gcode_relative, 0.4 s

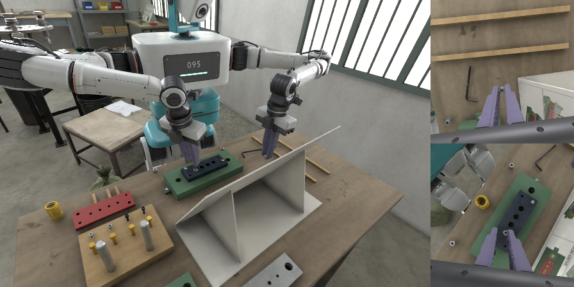R 338 -87 83, -11 21 -97, 85 52 2, 23. L 381 191 54, 1 -1 -100, 98 17 0, 13. Base. Camera 854 -283 539, -72 39 -58, 45 89 4

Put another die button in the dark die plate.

T1 G91 G1 X-55.8 Y-70.9 Z-8.2 A-1.6 B0.1 C41.1 S22.5
T2 G91 G1 X-21.1 Y-94.3 Z33.9 A0.0 B0.0 C0.0 S0.0
